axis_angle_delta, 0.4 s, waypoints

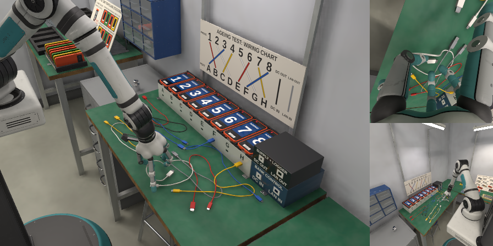R 473 -320 67, 28 11 -95, 92 -32 24, 33, tips 0 -24 147, 111 -36 131, 14 20 147, -14 20 147, -112 -37 129. Base. Camera 89 -1151 861, 42 71 -57, 86 -52 -1

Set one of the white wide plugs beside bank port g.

position: 0.4 0.6 -0.1; rotation: 0.36 -0.02 -0.93 31.7; gripper: 3.2; thumb: 0.0 0.0 0.0; index: 0.2 -0.1 -0.2; middle: -0.1 0.0 0.0; ring: 0.1 -0.1 -0.1; little: 0.0 0.0 0.0
base: 0.0 0.0 0.0
